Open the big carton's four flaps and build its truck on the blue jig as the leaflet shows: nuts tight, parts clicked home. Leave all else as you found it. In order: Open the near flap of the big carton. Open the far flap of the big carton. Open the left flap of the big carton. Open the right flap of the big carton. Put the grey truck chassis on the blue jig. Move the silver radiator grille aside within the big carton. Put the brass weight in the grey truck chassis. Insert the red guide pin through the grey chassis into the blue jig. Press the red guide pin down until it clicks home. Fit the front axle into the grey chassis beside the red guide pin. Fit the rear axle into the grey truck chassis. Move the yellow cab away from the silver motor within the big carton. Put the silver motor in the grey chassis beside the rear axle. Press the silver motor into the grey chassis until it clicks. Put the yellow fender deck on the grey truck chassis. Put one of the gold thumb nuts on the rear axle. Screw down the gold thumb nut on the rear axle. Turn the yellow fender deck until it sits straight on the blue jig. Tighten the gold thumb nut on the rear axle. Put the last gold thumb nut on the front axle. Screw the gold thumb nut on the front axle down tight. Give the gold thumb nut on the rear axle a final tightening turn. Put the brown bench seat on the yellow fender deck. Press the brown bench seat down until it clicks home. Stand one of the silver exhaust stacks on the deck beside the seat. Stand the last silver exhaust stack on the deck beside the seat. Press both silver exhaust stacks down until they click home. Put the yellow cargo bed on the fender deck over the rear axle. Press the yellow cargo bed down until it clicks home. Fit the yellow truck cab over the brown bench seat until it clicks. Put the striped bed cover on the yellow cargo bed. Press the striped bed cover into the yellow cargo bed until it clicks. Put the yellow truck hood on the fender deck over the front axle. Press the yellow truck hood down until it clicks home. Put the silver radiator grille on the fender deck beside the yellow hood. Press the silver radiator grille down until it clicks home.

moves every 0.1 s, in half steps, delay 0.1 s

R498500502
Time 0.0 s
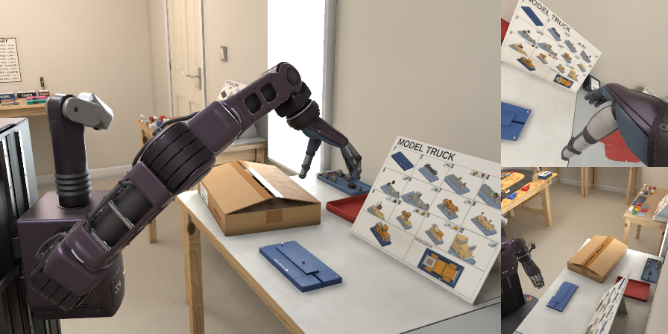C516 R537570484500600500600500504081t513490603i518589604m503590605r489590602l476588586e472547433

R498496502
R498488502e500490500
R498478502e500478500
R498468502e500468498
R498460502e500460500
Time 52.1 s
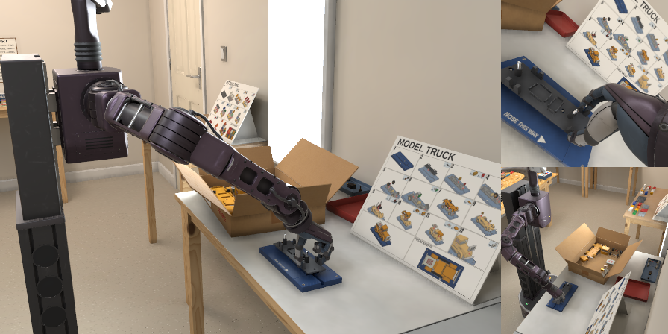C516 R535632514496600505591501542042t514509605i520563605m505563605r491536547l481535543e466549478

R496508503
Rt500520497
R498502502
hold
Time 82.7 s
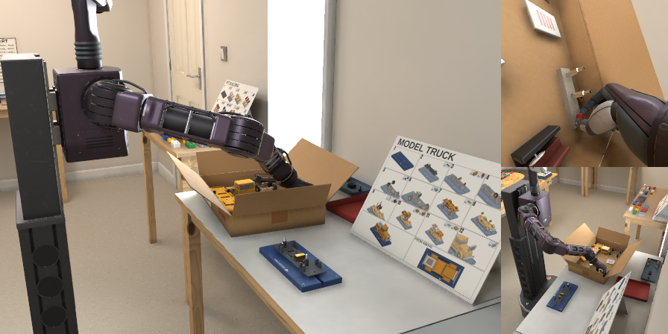C516 R541635599525594477568500573000t513532603i513553605m506537560r492534554l482533548e495563535

Rt500507498r500500498
Rm500500497r500500498l500500498
Rr500500498l500500498
hold
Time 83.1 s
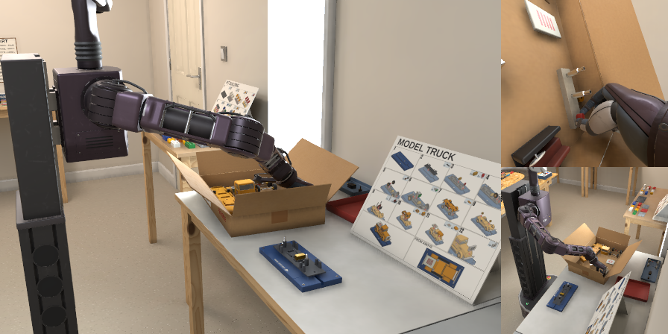C516 R541635599525594477568500573000t513532604i513553604m506537557r492533552l482533546e495563535

R498494500t501507498m500500498r500500498l500501498
R498466500
R497434496500498500500e509454484
R494412487500494500500m500500498r500501498l500501499
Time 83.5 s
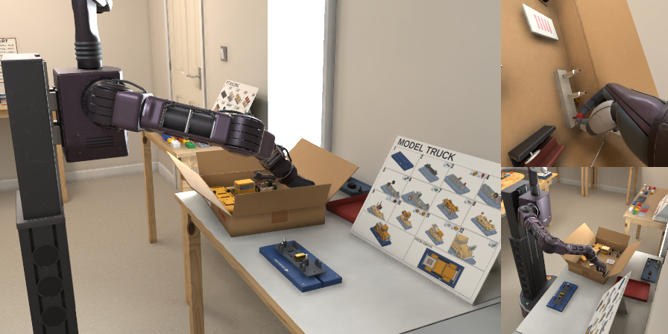C516 R541631599525594477568500574000t513533604i513553604m506537555r492533550l482534544e495562534

R489406473500490500500
R484408454500482500500
R478416435498474500500
R476420421498470500500
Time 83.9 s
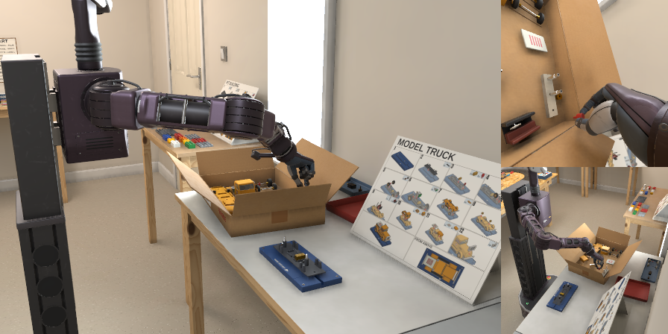C516 R538612592527594480560500580000t513533604i513553604m506537553r492534548l482534543e496550524

R473426417500468500500
R475436427500470500500t502506498m500501499r500501499l500501499e456460412
R482450442500476500500
R488470468500486502500
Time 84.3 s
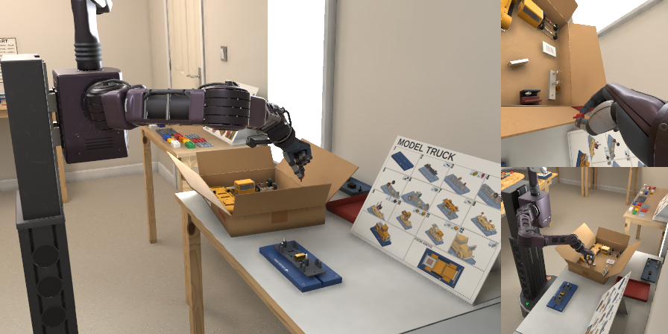C516 R534598577532594486542499591000t513533604i513553604m506538553r492535548l482535543e488540503

hold
hold
hold
hold
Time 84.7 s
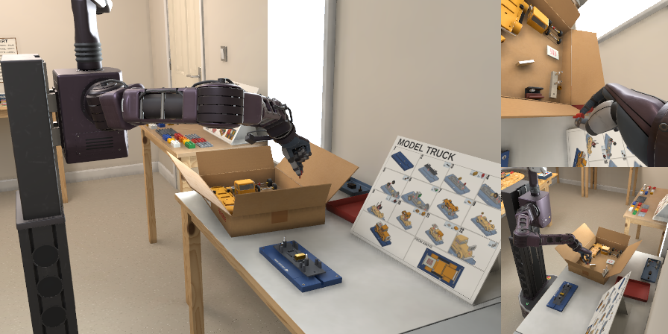C516 R533596574532594488538499592000t514533604i513553604m506538552r492535547l482535542e485539499

B501500500
B509500500
B522500501
B531501502
